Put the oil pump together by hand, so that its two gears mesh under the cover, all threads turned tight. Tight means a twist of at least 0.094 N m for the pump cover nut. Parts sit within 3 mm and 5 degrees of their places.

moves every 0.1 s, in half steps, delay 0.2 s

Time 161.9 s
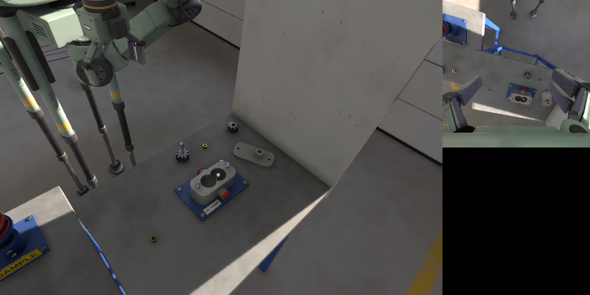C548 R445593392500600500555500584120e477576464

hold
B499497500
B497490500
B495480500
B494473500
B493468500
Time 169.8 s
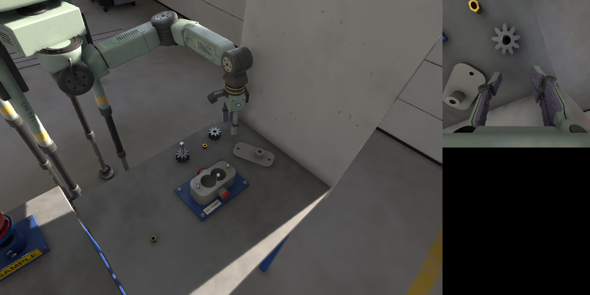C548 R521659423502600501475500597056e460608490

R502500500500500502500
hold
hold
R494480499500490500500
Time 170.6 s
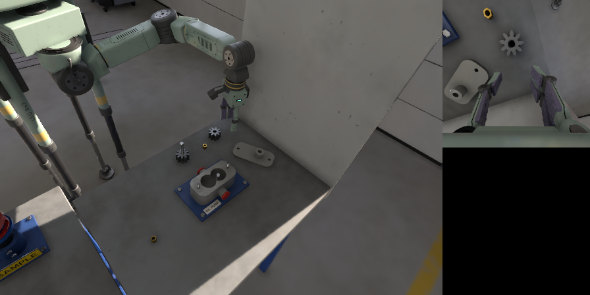C548 R517652421500600500455500589056e459604489

R458504478500452500500
R478508487500472500500
R493504497
hold
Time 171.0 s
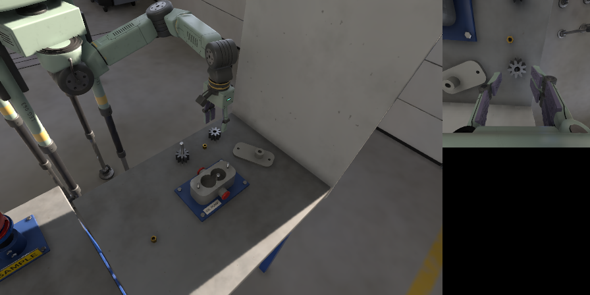C548 R507651416501600501426500567056e457600490

hold
hold
R500514500
R500526500
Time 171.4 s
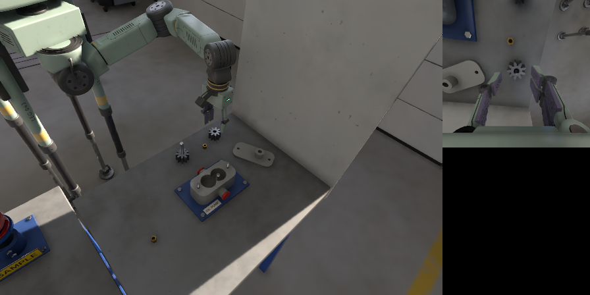C548 R507651416500600500426500567056e457600490

R500528500
R500522498
R500518500
R500514500
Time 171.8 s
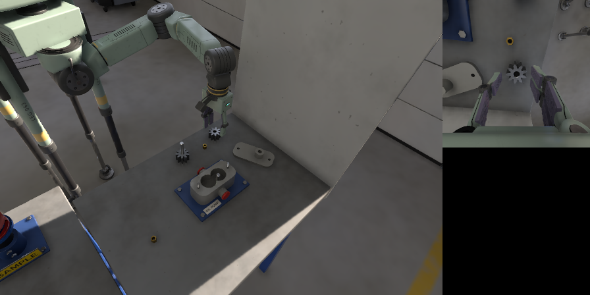C548 R507657415500600500426500567056e458602491

R500508500
hold
hold
R500498500498500500475
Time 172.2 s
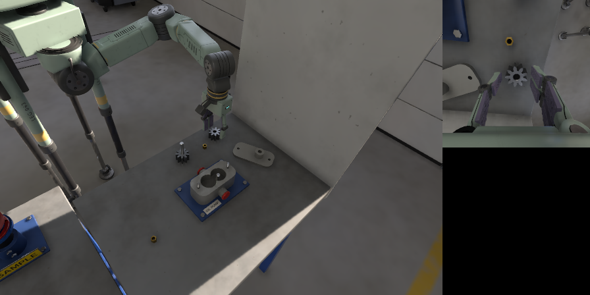C548 R507659416500600501426500567056e458603491

hold
R500500500
hold
hold
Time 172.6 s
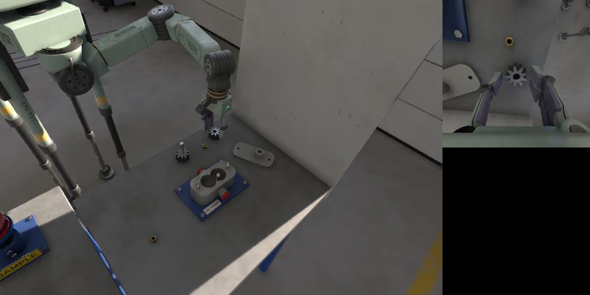C548 R507659416500600500426500567046e458603491

hold
hold
hold
hold
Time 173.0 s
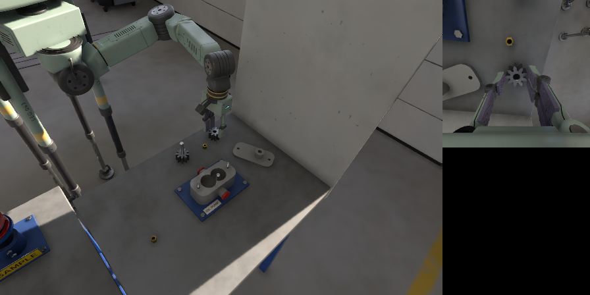C548 R507659416500600500426501567042e458604491

hold
R501482494
R501460484
R501444459
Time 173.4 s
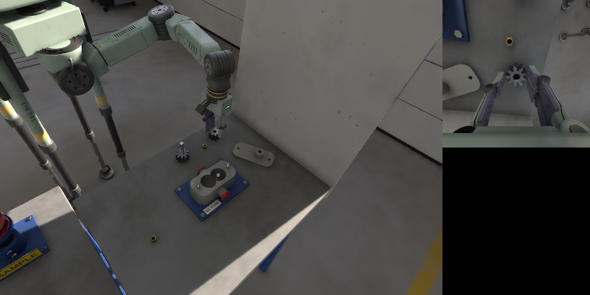C548 R507657415500600500426500567042e458603491

R504440437
R505442420502500500500
R504446412
R505454408
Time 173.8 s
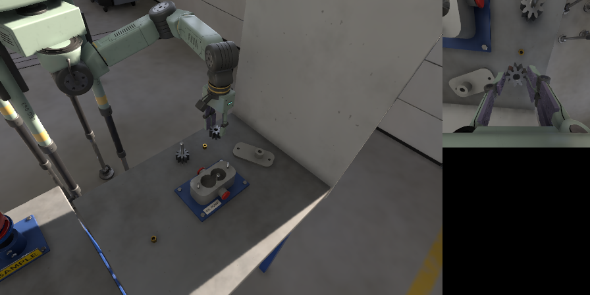C548 R508645402500600500426500567042e463596480

R505460408
R507466404
R507478404
R506502410
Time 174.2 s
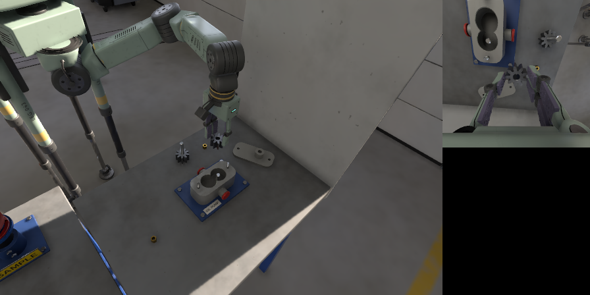C548 R509636382500600501426499567042e468592460

R506524422
R504538449
R500538478
R499526496
